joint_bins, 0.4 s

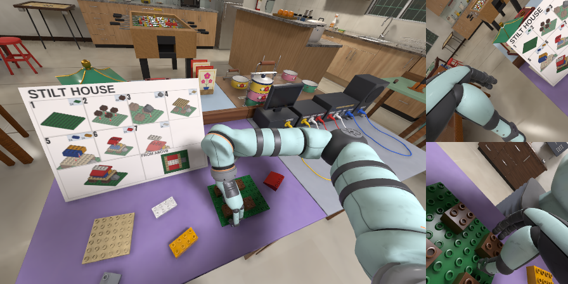R joints 81 62 -68 117 -105 121 31, 366 -182 804, 0 -1 -100, -100 -2 0, 45, tips 13 10 104, 17 67 105, 3 67 105. L joints -44 110 111 112 145 -121 82, 395 337 1154, 0 0 -100, -100 0 0, 81, tips 13 10 103, 18 -89 104, 3 -90 105. Torso joints 134. Base. Head -21 29. Camera 224 -32 1243, 65 -31 -69, -34 -93 10

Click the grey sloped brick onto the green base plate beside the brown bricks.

136 125 136 131 136 134 139 183 128 125 128 128 133 128 128 133 128 128 128 128 128 128 128 128 255 128 128 128 128 128 128 128 128 128 128 128 128 128 128 128
